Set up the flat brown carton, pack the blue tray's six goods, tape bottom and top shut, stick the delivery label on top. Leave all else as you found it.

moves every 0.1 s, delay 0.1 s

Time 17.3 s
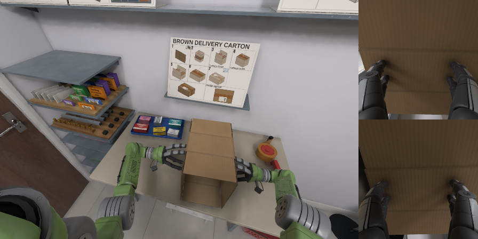C543 R558664336402499518501400500126t518426647i518574647m482574647r482426647e582619275 L504654346598500482500600500126t518574646i518426647m482427647r482574646e449633283

Ri500499500 Li500506501 B501497517
Lt500495502m500502500r500498501 B501497518
B501497517
Rr500505501 B501497517
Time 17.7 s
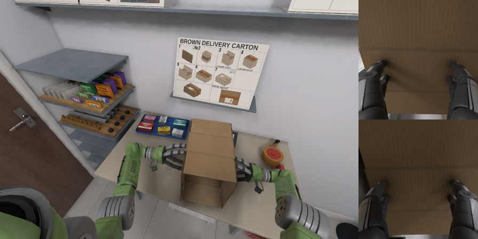C543 R558664336402500518500400500126t518426647i518574647m482574646r482426647e582619275 L504654346598501482499600500126t518573646i518427646m482427646r482574647e448633283

Rm500498501 Lm500501501 B501497516
Li500504502 B500497515
Rr500505502 Lt501496502 B500498512
Rt501502500 Lr500498500 B501499510
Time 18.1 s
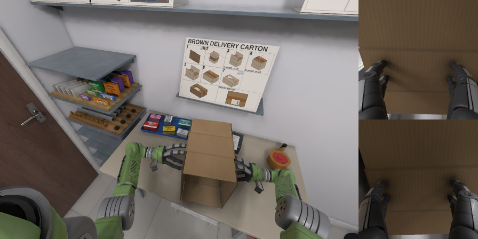C543 R558664336402500518500400500126t518426647i518574646m482574646r482427646e582619274 L504654346598501482499600500126t518573647i518427646m482426647r482574647e449633282

Rr500504502 Li500504502 B501499508
Lm500501501 B500499506
Rt500502500
Ri500499501 B500499503
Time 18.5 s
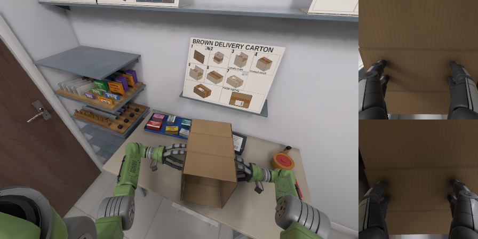C543 R558664336402500518500400500126t519426646i518574646m482574646r482426647e582619274 L504654346598501482499600500126t519573647i518427647m482426647r482573647e449633283

Rm500498502 Lt500497501i500503502 B501499507
Rt500501501 B501498511
Lt499498501m500501500 B500498512
Rm500497501 B500498509
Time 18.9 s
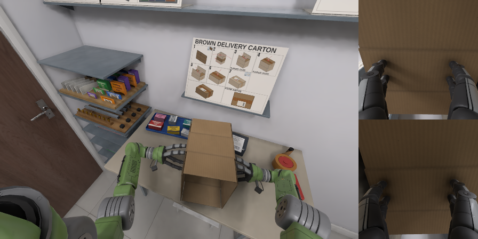C543 R558664336402499519501400500126t519427646i518574647m482574647r482427647e582619275 L504654346598501482499600500126t519572647i518426647m482426647r482573647e449633283

Rt499501501r500503502 Lr500500501
Lt500499500
Rm500498500 Li500503500
Lr500499500
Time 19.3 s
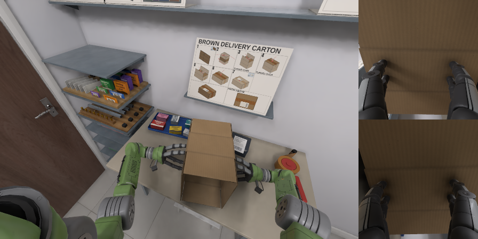C543 R558664336402499519501400500126t518426647i518574647m482573647r482426647e582619274 L504654346598501482500600500126t518573647i518427648m482427647r482574647e449633283

Rr500504501 Li500502500
hold
Lm500499500
Rt500501500
Ri500500499 Li500501501
Rm500499501r500503501
hold
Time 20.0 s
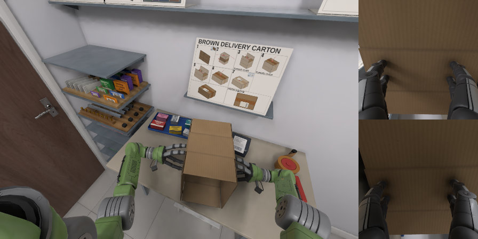C543 R558664336402500518501400500126t518426646i518574646m482574646r482426647e582619274 L504654346598501482499600500126t519573647i518426647m482426647r482574647e449633283

R494492499493500501500e492503494 L501492500492500501500e501501501
R490480498482499503500 L500481503481499502500
R485473497474499504500e481505483 L496474506473499504500t500499500e499489505
R481472498471499504500i500499501 L493475506470500504500
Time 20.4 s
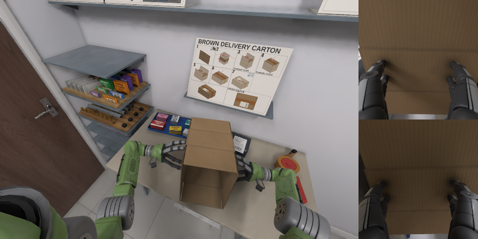C543 R556658336402500519504403522126t518426646i518574646m482574647r482426647e578619270 L503648348598501482496597478126t518573647i518426647m482426647r482574647e448632283

R477475499470499505500e478512482 L490478508470500504500m500501499
R475478501471499506500m500497501e480511486 L487483509470500504500i500502500
R473483502471499506500 L485488510470500505500t499499501
R472486503471500506500 L484492511470500505500i500501500r500499500
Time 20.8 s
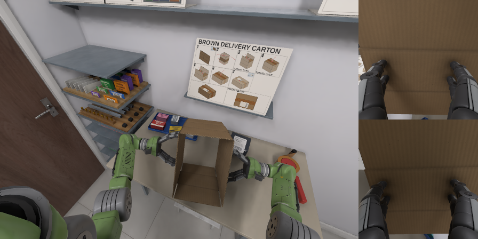C543 R549650337402500519511421560126t518426646i518574646m482575646r482426647e571623264 L496642352598500482489579440126t518574646i518426646m482426646r482574646e446627289

R471492503471500506500 L483499510469500505500
R470495504470500506500t501501501m500497501 L482503510470500505500m500500501
R471500505471499506500i500499502r500503501 L482509509470499505500t500498501r500498501
R472504505471499506500e490505501 L483514508470499506500m500500501
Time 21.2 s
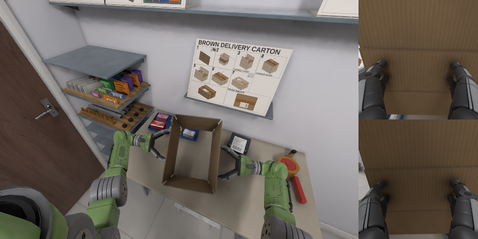C543 R539648338402500519517454587126t519426647i518574647m482574646r482426647e566621262 L487643357598500481483546413126t518575646i518427646m482426646r482575646e441621297

R474510505471500506500i500498501 L485520507470499506500i500500501e490498517
R475516504470500505500t500501500 L487527506470500506500t500498501r500498501
R480520501476500504500 L491529502476500505500
R486522498485500503500 L496527498485499504500
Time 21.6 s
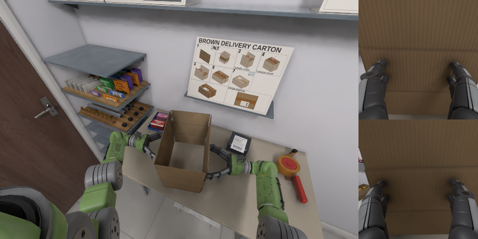C543 R532652340402500520519493598126t519426647i518575647m482574646r482426646e564622262 L480651360598499480480507402126t518574647i518426647m482425646r482574646e436616306

R491517503493499502500r500502501 L501520490492499503500
R495507515e503504519 L503510480
R495501523t499501500e503503523 L505504472500499501500
R492501526500500499500i500498500e502503524 L508503468t500499500i500501500r500499501
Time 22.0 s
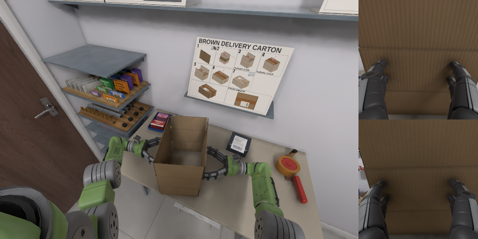C543 R531657345402499519519500598126t519426646i518574647m482574646r482426646e566624269 L478657355598500481481500402126t519574647i518426647m482425646r482574646e436618303

R489501526e500500523 L511502471
R487501524m500496502e499498522 L512502474
R491501511i500496501 L508501487r500496502
R498501492 L501501504t499496502r500495502
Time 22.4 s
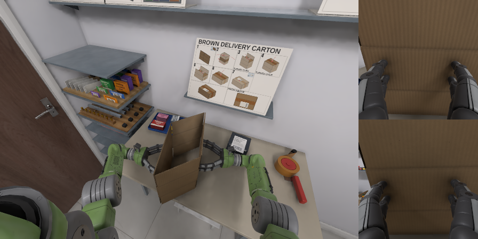C543 R528657354402500519519500598126t518427646i518575646m482576646r482428647e566624277 L481658346598500481481500402126t519575646i518427647m482426647r482577646e439621292

R503501479m500494502 L496499518t499496502i500499499
R504499474t500499500r500499500 L495499524t499497501r500495501
R502499472i500501500m500497501 L497499525i500498499
R499500471r500498499 L500498526
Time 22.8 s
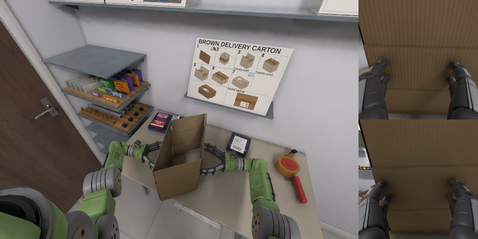C543 R530658345402501520520500598126t518426646i518573646m482573647r482429648e564627267 L479658354598500480480500402126t518575646i518427646m482426647r482575646e436619303

R501500477r500497499 L499499521
R505501487i500500501m500496502 L495500512i500499500
R507501494r500497499 L494500504i500500501r500496502
Rm500500501e503498504 L495499500t500500501r500499501e500514492
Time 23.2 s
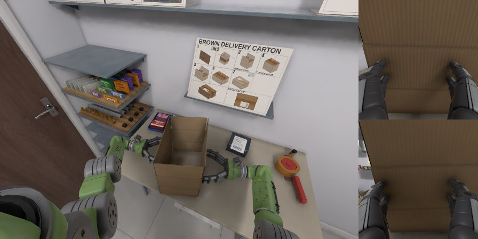C543 R532658339402500520520500598126t518426646i518575647m482571648r482426647e564628262 L478658360598500480480500402126t518572647i518425646m482426647r482571647e434616310

Rm500502499 Lt500502500r500502500
Rm500503498 Lt501502499i500501500r500503499
Rr500501500
Rm500502499
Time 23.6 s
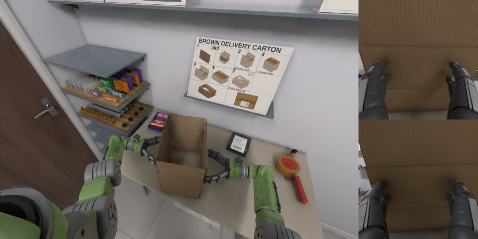C543 R532657339402500519519500598126t518426646i518574647m482573647r482426647e564627262 L477657361598500481481500402126t519573647i518426647m482426647r482573647e434619308

hold
R501499499 L500499498
hold
hold
L500499498
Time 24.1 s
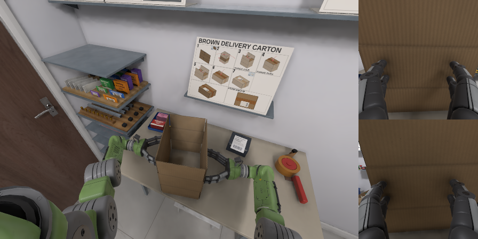C543 R532657339402500519519500598126t518426646i518574647m482574646r482427647e564627262 L477657360598500481481500402126t519574647i518426647m482426647r482574647e434619307

hold
R501500495500499498500t500504500i500496500m500496500r500503500 L499497500500499500500t500496500i500504500m500503500r500497500
R506503481500495489500t500510500i500491500m500491500r500509500 L496490507501497501500t500491500i500509500m500509500r500491500
R511506468501491480500t500512500i500489499m500488500r500512500 L492482513503495501500t500488500i500512500m500511500r500489500
R513509463501489476500t500510500i500490499m500489500r500511500 L490478515503494501500t500490500i500511500m500511500r500489500
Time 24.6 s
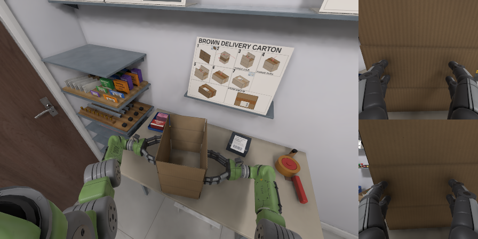C544 R534659334402510515515498599118t518433647i518567647m482567647r482433647e563625258 L475655363599501484484501401118t519567647i518433647m482432647r482567647e434618307

R512513465499489475500t500507500i500490500m500489500r500511500 L490478514502494502500t500493500i500511500m500511500r500489500
R511516469498489475500t500506500i500488500m500489500r500511500 L491478514502496502500t500495500i500511500m500511500r500489500
R510518472498489474500t500505500i500488500m500489500r500511500 L492477514502497502500t500495500i500511500m500511500r500489500
R509519474499488474500t500506500i500489500m500489500r500511500 L492477513501498502500t500494500i500511500m500511500r500489500
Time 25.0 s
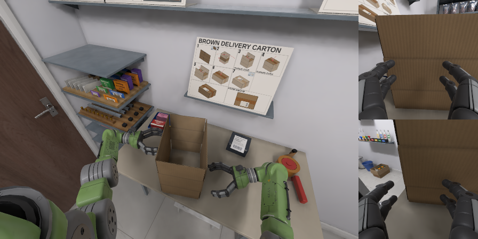C543 R539665321410543501500496600094t518443647i518554647m482553647r482447647e560622252 L472646370599504491490504401094t519557647i518447647m482446647r482554647e432616308

R508519474499488475500t500507500i500488500m500489500r500511500 L493476512500498503500t500493500i500511500m500511500r500489500
R506519473500487475500t500508500i500488500m500488500r500511500 L494474511500499504500t500492500i500511500m500511500r500489500
R503520471501487476500t500508500i500488500m500488500r500512500 L495472511501499504500t500492500i500512500m500511500r500489500
R499519468502486477500t500509500i500488500m500488500r500512500 L496469510501499504500t500491500i500512500m500512500r500488500
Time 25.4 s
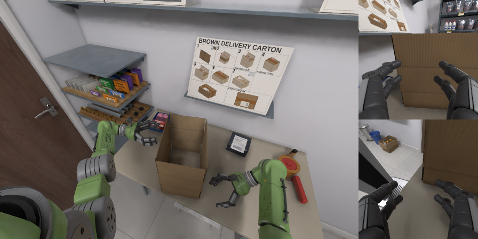C543 R542674309432573487482500598071t518452647i518540647m482540647r482460647e555623244 L469637375599509493492504400073t519548647i518460647m482459647r482541647e431610309

R494517465503485477500t500509500i500488500m500488500r500512500 L497466510501499505500t500491500i500512500m500512500r500488500
R487512462505484478500t500510500i500488500m500488500r500512500e491504481 L501461510501499506500t500491500i500512500m500513500r500487500e501487504
R479505462507484480500t500512500i500493500m500489500r500511500 L506457512502497508500t500488500i500511500m500512500r500489500
R466495467510486483500t500512500i500494500m500494500r500506500 L515453515506494510500t500488500i500506500m500506500r500494500
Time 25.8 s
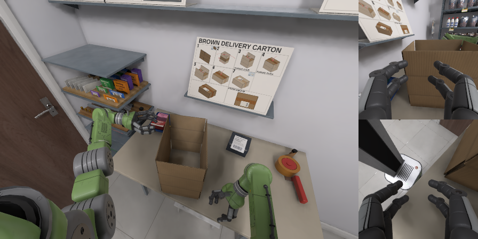C543 R539681295463591480462505592046t518464647i518526647m482526647r482474647e549626228 L468622380598517494494505400047t519537647i518474647m482474647r482526647e432605311

R455484474513490486500t500512500i500496500m500496500r500504500 L524451519509491511500t500487500i500504500m500504500r500496500
R446473488514498493500t500503499i500494498m500494498r500506498 L531457521512489511500t500497499i500507498m500507498r500493498
R443467500513504501500t500510497i500482494m500483494r500517494 L533467523514488511500t500490497i500517494m500517494r500483494
R443462507511508506500t500502500i500499500m500499500r500501500 L534479524515490512500t500498500i500501500m500501500r500499500
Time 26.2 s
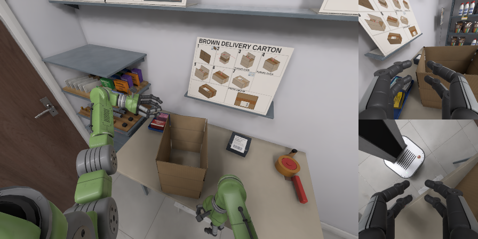C543 R520674288481598495454495588028t518475646i518519646m482518646r482482646e553625218 L478605390594532510504518402027t519525646i518482646m482482646r482518646e438603311

R445457509510511509500t500507498i500494498m500494498r500506498 L535486525515492513500t500493498i500505498m500505498r500495498
R449452509510514512500t500500501i500509503m500509503r500491503 L536494524513494515500t500500502i500491503m500491503r500509503
R455447507510516514500t500500501i500506502 L537501521511496518500t500500501
R465441507509517515500 L541509517508499520500
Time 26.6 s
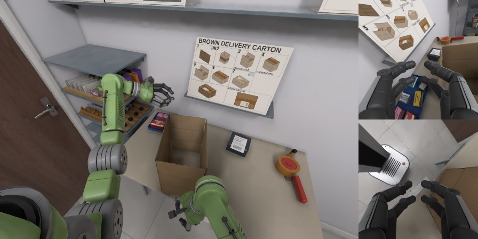C543 R498656292470594514470477593019t518481645i518516645m482515645r482485645e555622221 L492600400585546526508538408019t519519646i518484645m482484646r482516645e447601313

R475436508509518516500 L544518513505501522500
R489435511508519517500 L547529505501503524500m500499500r500501500
R500440515507519516500 L545536496497504524500
R507459519505515512500 L532536485496504518500
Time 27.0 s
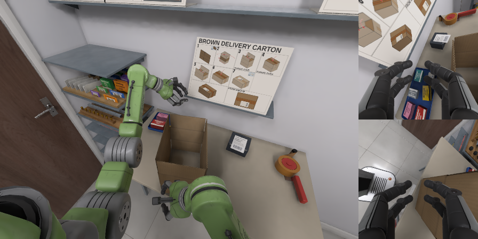C543 R489629297457583535502462592024t518480647i518520647m482520647r482480647e555618222 L510610405568569527492543410024t519520647i518480647m482480647r482520647e461596317

R508482522503509507500 L517532477497502511500
R506500525501504503500 L504526471498501506500
R504508527500502501500 L497518468498500503500
R504509529498501499500 L494514467495500503500
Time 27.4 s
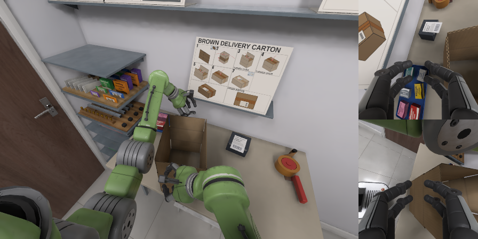C543 R492623307454578543516460590024t518480647i518520647m482520647r482480647e551618226 L515621395557579522484538409025t519520647i518480647m482480647r482520647e464603310

R505507532497502497500 L494513467493499505500
R506506535495502496500 L496509468492499506500e501507486
R506508534494502496500 L496507468491499506500r500503500
R505512531494502496500m500505501 L496510470490499506500
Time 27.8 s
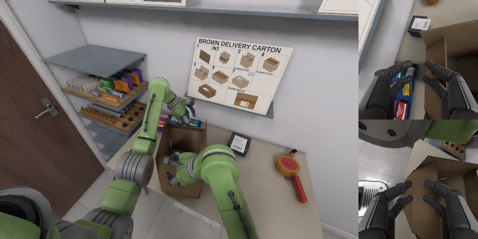C543 R495627321458582539517465592024t518480647i518520647m482516646r482480647e546615238 L513626382551585516483528406025t519520647i518480647m482480647r482517646e465607304

R505518527495502496500 L496516472490499507500r500506501
R504522523495502496500m500510503 L497521476491499507500r500508502
R504524520495501496500m500511503 L497527479491500506500r500508502
R503526516496501497500m500513504 L498532483492500506500r500509502
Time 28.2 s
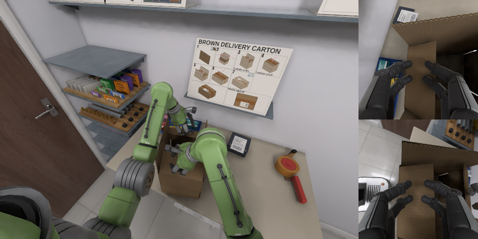C543 R497635332464588532517472595024t518480647i518520647m482515645r482480647e543614248 L511634372543590506482514403025t519520647i518480647m482480647r482516645e466608299

R503521510497501499500 L498527487494500505500r500510503
R504500494500499503500m500499500 L495502490498500505500r500510503
R505475478504498509500m500496499 L492475490502500504500r500506502
R509461469505497512500 L491462488504500502500r500498500
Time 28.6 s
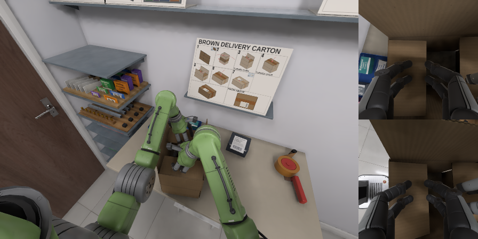C544 R498638332463588529517476595024t518480647i518520647m482524648r482482646e544614245 L509639366536593500482507402025t519520647i518480647m482479647r482525648e466607295

R514458470505496514500m500497499 L490462486504500499500r500495499
R520459478504495516500 L490468486503500496500
R526464486502495516500 L490476488502501493500
R531470494501495517500 L491481490502501491500e489501491
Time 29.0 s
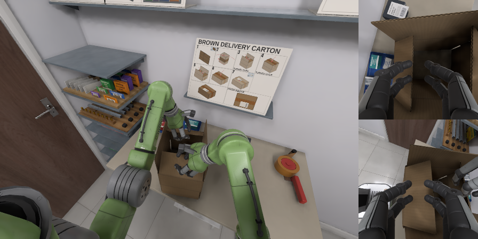C543 R504621323444576533518472594024t518480647i518520647m482521646r482480647e548616239 L505625362539592506482514403025t519520647i518480647m482479647r482522647e462603292

R534476500501495517500 L492485491502502490500
R539484507500495517500 L493487491501502491500
R543491511499496517500 L494489491501502491500
R545498516499496517500 L495489492501502491500e492506496
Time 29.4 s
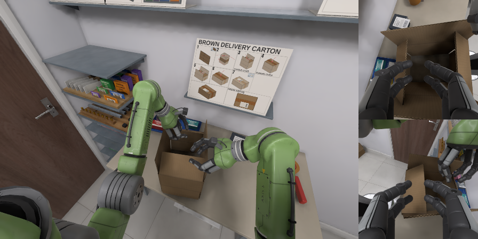C543 R519613324426561529518476596024t518480647i518520647m482520646r482480647e552615242 L502619358551586507482518403025t519520647i518480647m482479647r482521647e458604287

R542503517499497515500 L496491493501501493500e494507498
R526503512499498509500 L497495496500501496500
L499498498
hold
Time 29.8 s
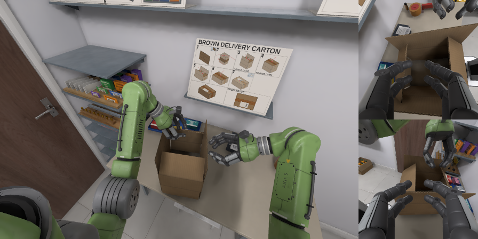C543 R532613330415547525517481597024t518480647i518520647m482520646r482480647e557613249 L501616356558581507482521404025t519520647i518480647m482479647r482521647e456606286

Re503526509
hold
Re503522509
hold
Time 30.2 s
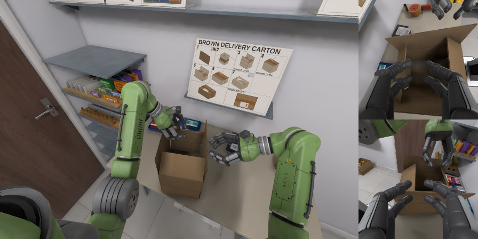C543 R532613330416547525518481597024t518480647i518520647m482520646r482480647e557615249 L501616356558581507482521404025t519520647i518480647m482479647r482521647e457606286

Re503519507
Re503519507
Re503519507 L499500499
R499500498
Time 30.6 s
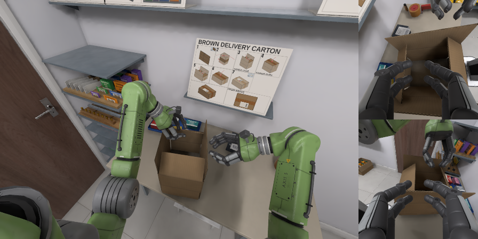C543 R532613330416547525518481597024t518480647i518520647m482520646r482480647e557615249 L501616356558581507482521404025t519520647i518480647m482479647r482521647e456606286

R499500498
Re503519507
hold
hold
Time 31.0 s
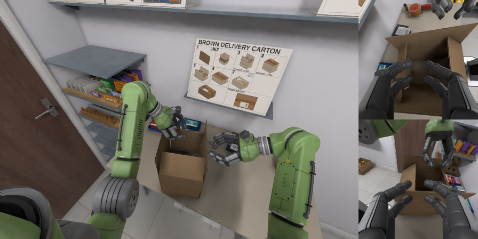C543 R532613330416548525518481597024t518480647i518520647m482520646r482480647e557617250 L501616356558581507482521404025t519520647i518480647m482479647r482521647e456606286

Re502508504 Lt500506501i500494501m500495501r500505501e500499501
Lt500528503i500472503m500472503r500527503
Lt500555497i500444497m500444497r500556497
Lt500566484i500430484m500430484r500569484
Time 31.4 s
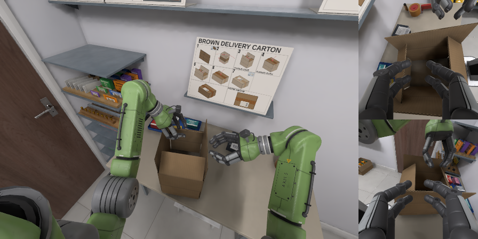C543 R532612329416547525518481597024t518480647i518520647m482520646r482480647e558618251 L501615356558581507482521404058t519538650i518464650m482464650r482536650e456604286

Lt500550479i500446479m500446479r500555478
Lt500527483i500469482m500469482r500531482
Lt500511491
hold
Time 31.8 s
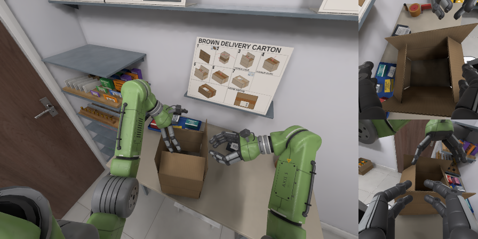C543 R532612330416547525518481597024t518480647i518520647m482520646r482480647e558618251 L501615356558581507482521404126t519593634i518401631m482401631r482600631e456604286

hold
hold
R500500501500500501500i500501500m500501500r500499500 L499502498500499501500
R505504513496499505500t500494500i500506500m500506500r500494500 L498512495498498507500
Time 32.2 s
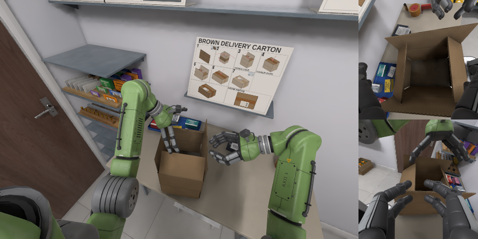C543 R532612330416547525518481597024t518480647i518520647m482520646r482480647e558618251 L501615356558581507482521404126t519601627i518398629m482398629r482602629e456605286

R511509527492498510500t500488500i500512500m500512500r500488500 L497524492496497514500
R514511534491497513500t500484500i500516500m500516500r500484500 L496533492495496518500
R513511533491497513500t500483500i500518500m500518500r500482500 L496536493495496518500
R507508524494498509500t500486500i500515500m500515500r500485500 L496535494496497515500
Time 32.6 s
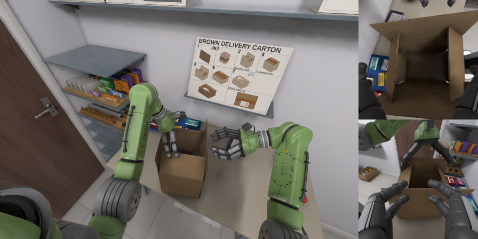C543 R536615340409537517516494599051t518466647i518533647m482533647r482467647e564615264 L499626353541591505484512402126t519601627i518398629m482398629r482602629e460606284

R500504514496500505500 L496533495496498512500
R494501504 L495531496497499510500
R491500500 L495531497497499508500
R491500500 L495533499497500507500e504508501
